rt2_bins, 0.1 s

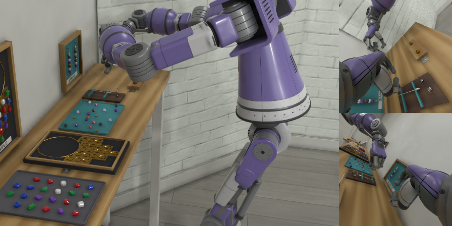R 619 -117 113, 17 53 -83, 26 78 56, 10, tips 17 29 106, 17 65 107, 6 43 75, -10 41 66. L 547 38 88, 26 6 -96, -30 95 -2, 6, tips 18 -32 106, 18 -62 108, 7 -43 74, -10 -40 66. Base. Camera -265 1495 729, 32 -84 -44, -93 -37 4

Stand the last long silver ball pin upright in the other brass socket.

0 128 128 128 128 128 128 227 128 128 128 128 128 128 128 128 128 128 128 128 133 136 125 126 141 124 240 128 128 128 128 128 128 128 128 128 128 128 128 128 128 128
